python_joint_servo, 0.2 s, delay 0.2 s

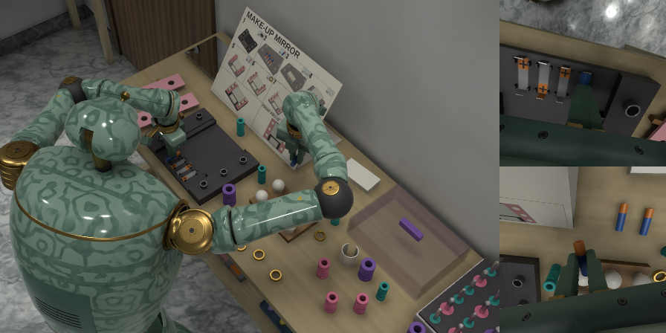R joints 134 60 -112 103 135 -106 83, 540 -335 99, 1 -1 -100, -15 -99 1, 13. L joints 97 16 -78 110 128 -128 -71, 457 19 39, 1 0 -100, 48 88 1, 0. Torso joints 150. Base. Camera -487 -637 1438, 56 24 -79, 40 -92 0
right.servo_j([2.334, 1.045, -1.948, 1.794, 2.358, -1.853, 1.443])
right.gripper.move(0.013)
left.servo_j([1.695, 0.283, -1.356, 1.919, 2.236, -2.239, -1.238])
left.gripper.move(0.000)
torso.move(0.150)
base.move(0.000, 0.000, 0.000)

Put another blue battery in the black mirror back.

right.servo_j([2.408, 0.901, -1.960, 2.007, 2.359, -1.754, 1.839])
right.gripper.move(0.000)
left.servo_j([1.817, 0.279, -1.356, 1.912, 2.363, -2.237, -1.213])
torso.move(0.148)
